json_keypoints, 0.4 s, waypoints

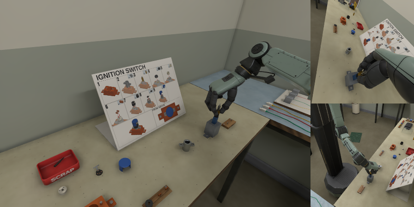R 584 -153 127, -5 -5 -100, 62 78 -7, 9, tips 19 42 148, 31 70 150, 7 70 149, -13 50 69. Base. Camera 320 458 508, 63 -58 -52, -65 -76 7
{"arm": {"points": [589.7, -147.1, 247.1, 575.2, -164.6, 128.4, 593.2, -142.0, 126.4], "thumb": [18.9, 41.9, 147.7], "index": [31.1, 70.2, 149.5], "middle": [7.4, 69.6, 149.1], "ring": [-13.4, 49.9, 69.2]}, "base": [0.0, 0.0, 0.000]}

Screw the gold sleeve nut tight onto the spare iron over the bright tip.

{"arm": {"points": [590.8, -149.5, 247.2, 574.5, -155.1, 128.0, 593.6, -149.2, 126.8], "thumb": [21.4, 51.9, 144.7], "index": [29.8, 64.3, 147.6], "middle": [7.3, 65.0, 147.1], "ring": [-13.4, 50.9, 67.2]}}
